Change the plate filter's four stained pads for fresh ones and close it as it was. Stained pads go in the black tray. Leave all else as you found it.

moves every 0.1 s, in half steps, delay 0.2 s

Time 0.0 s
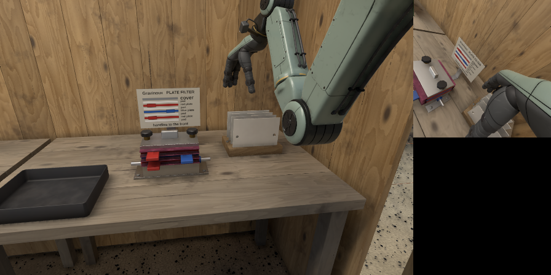C522 R527531445500600500451500587115t519487648i527625649m505626650r484626645e555538365

hold
B498500503
B493500513
B487500525
R498498496 B480499537
B475499546
R500498494 B471499552
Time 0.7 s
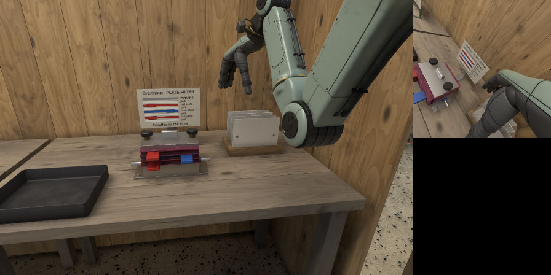C522 R519531438500600500445500584115t519487648i527625649m505626650r484626645e553538359

B469498557
R500500500 B468498560
B468498557
B470499552
B474499546
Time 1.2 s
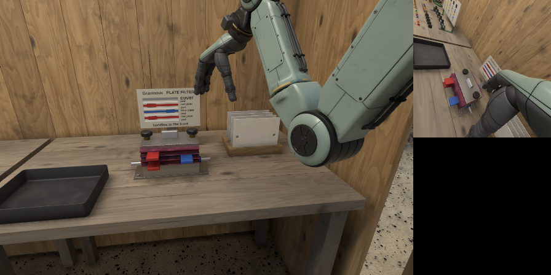C522 R502531408500600500428500570115t519487648i527625649m505626650r484626645e552538340

R502500502 B479499539
B485499529
R500502504 B491500516
R500502506 B499500507
B511500511
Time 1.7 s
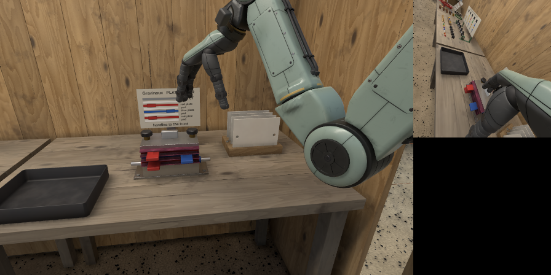C522 R495531389500600500420500560115t519487648i527625649m505626650r484626645e553538328

B524500524
R492504502 B536501539
B545502549
R490504498 B550502553
B550502551
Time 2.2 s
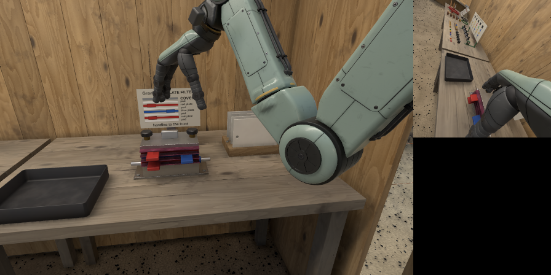C522 R472531387500600500414500551115t519487648i527625649m505626650r484626645e536538332

R502498498 B546502548
B538501541
B527501529
B514500516
R508496500
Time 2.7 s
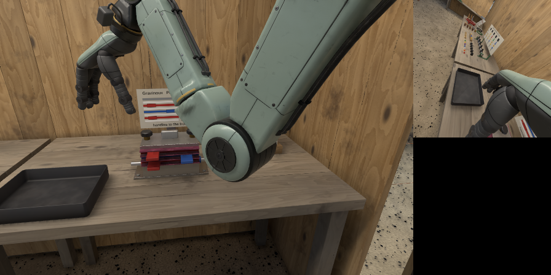C522 R435532377500600500407500536115t519487648i527625649m505626650r484626645e509538334

hold
hold
hold
hold
hold
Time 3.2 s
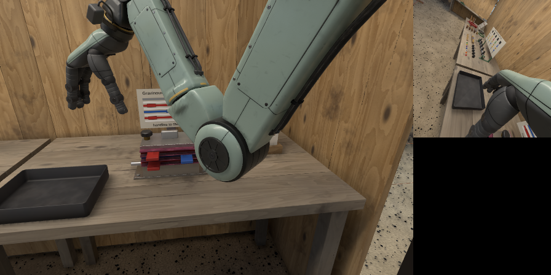C522 R435531377500600500406500535115t519487648i527625649m505626650r484626645e508538334

hold
hold
hold
hold
Rm500498500
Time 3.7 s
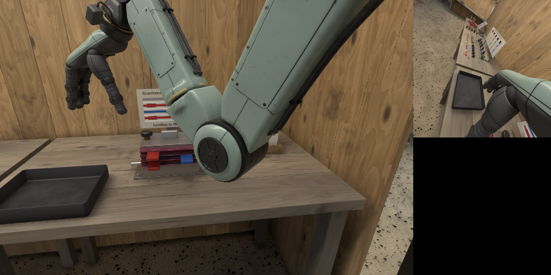C522 R435531377500600500406500535115t519487648i527625649m505626650r484626645e508538334

Ri497500500m500477498r500488501
Ri495500500m501448482r500451492
Ri493500499m502435455r501430465
Rm502453450r503440438
Rm502480464r502472445
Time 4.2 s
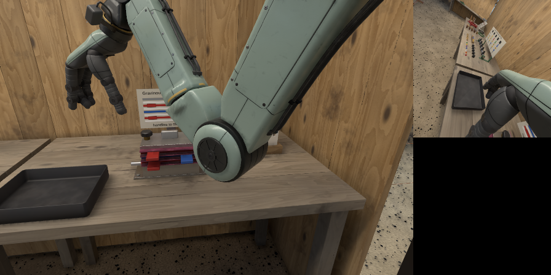C522 R435531377500600500406500535092t519487648i522623649m506573631r485577636e508538334

hold
Rm500498492r501500491
Ri499500500m500500494
R502502508500502500500t500503501i500497500m500500496r500500499
R504504518500504500500t500507501i500494500
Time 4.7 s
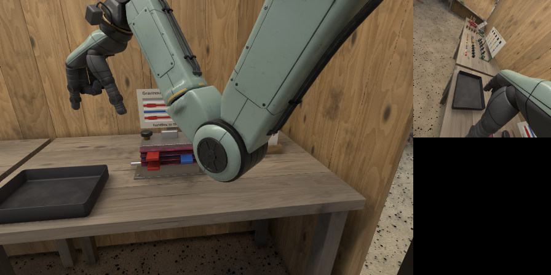C522 R435531377500600500406500535080t520487647i520620650m508552591r487548581e508538334

R508514536500512500500t500510501i500491500
R511524554500526500500t500511500i500491500
R513532566500542500500t500510500i500490500
R513536568500552500500t500510500i500490500
R513538570502558500500t500511500i500489500
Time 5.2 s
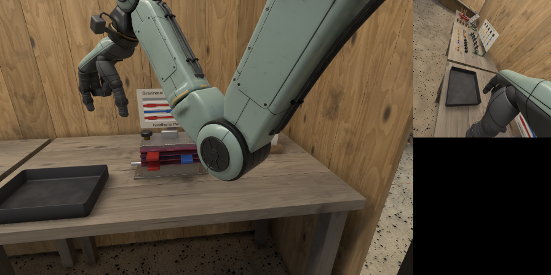C522 R437536388500600499415501553060t520501649i520608650m508553590r487549580e510539335

R513538572502560500500t500511500i500489500
R513538572502560500500t500511500i500495500
R513538572504560500500t500510500i500496500
R513538572504560498500t500502500i500495500m500500499r500500499
R513538572502560498500t501512499i502482498m500500497r500500497
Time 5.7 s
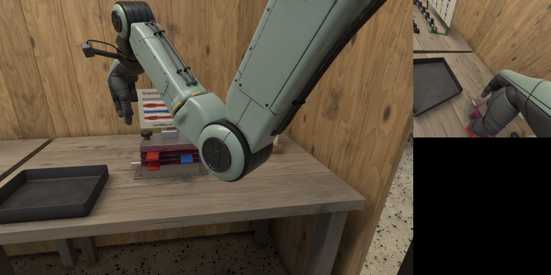C522 R441547408500600499456501590038t520517649i520595650m508553590r487549580e510538335

R511536572502560500500t499500500i500498500m500499500r500499500
R511536572504560500500t500503500i500499500m500500501r500500501
R511536570502556500500t500497500i499508500
R511534566502546500500t500499500i499504500
R509528556502532498500
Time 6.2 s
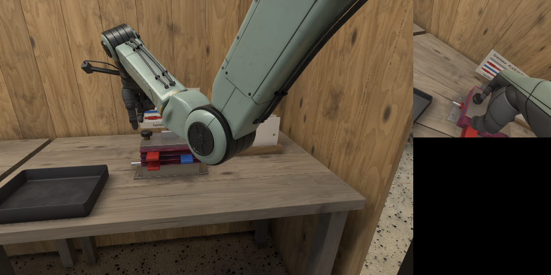C522 R444558428500600499511501599030t520521649i520589650m508552590r487548580e503533343

R506522540502516500500
R502512524502506500500
R502504508502502500500
hold
hold
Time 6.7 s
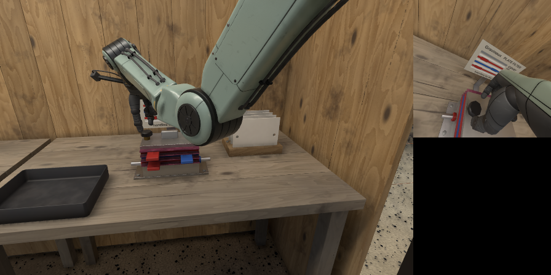C522 R445563438500600499526501596032t520520649i519592650m508552590r487549580e499529348

hold
R498510500
R498520500
R498526500
R498526500t500502500i500498500
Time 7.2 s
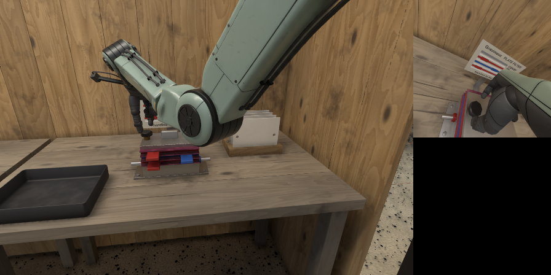C522 R445565438500600500526500597032t520520649i519592650m508552590r487549580e500529348

R500522500t500506500i500495500
R502518500t500509500i500492500
R502510500t500511500i501490500
Rt500507500
Rt500507498i501491498m500500499r500500499
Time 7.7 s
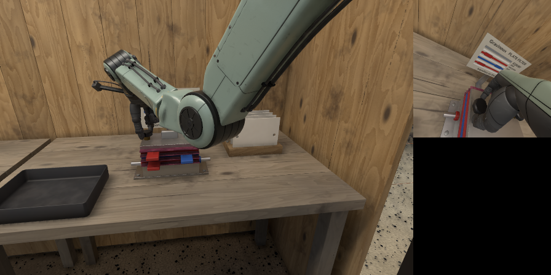C522 R445570438500600500526500597022t520528649i520586650m508552590r487549580e500530347

Rt502521494i503478494m500500496r500500496
Rt503533489i505466488
Rt503533489m500500496r500500496
Rt503536488i506464487m500500496r500500497
Rm500500496r500500497
Rm500500496r500500497
